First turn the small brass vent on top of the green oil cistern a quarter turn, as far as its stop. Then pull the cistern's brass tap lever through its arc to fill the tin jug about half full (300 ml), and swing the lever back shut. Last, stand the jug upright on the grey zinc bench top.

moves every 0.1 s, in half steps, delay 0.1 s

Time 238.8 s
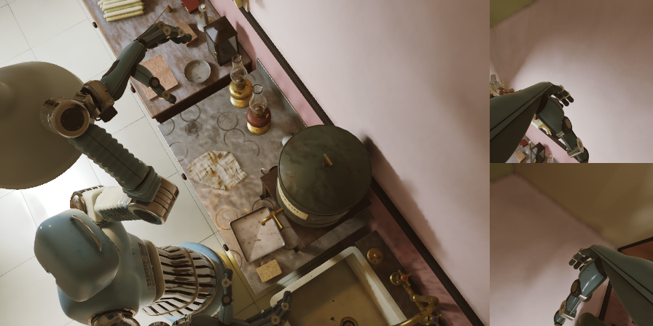C571 R495726257533493594594502467108t516523626i525655627m507655627r489656622l472656603e462771170 L453684365573568499481518403108t516477626i525345627m506345627r489344622l472344603e435727304

hold
R508500503497498500500
R522504509494494500500
R542508518489488500500
R561512528484484498500 L500500500
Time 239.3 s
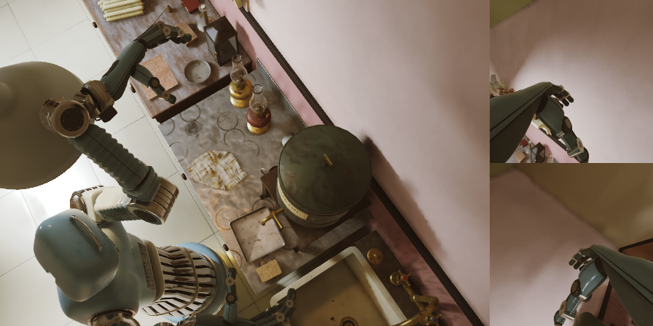C571 R498726259530496595596501471108t516523626i525655627m507655627r489656622l472656603e462773170 L453684365573568499482518403108t516477626i525345627m506345627r489344622l472344603e435727304

R577518538479480498500
R588524547475476496500
R590528555475476493500
R587532561473478492500e527512535 Le500500500
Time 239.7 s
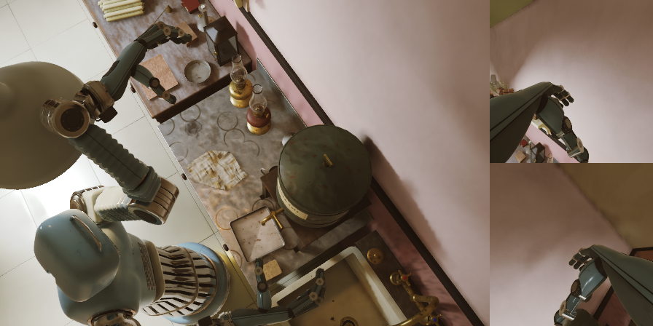C571 R515731268514512598599495487108t516523626i525655627m507655627r489656622l472656603e466779173 L453684365573568499482518403108t516477626i525345627m506345627r489344622l472344603e435727304

R581534566472478488500
R574536570471480486500
R567540574472482485500
R561542577472484482500
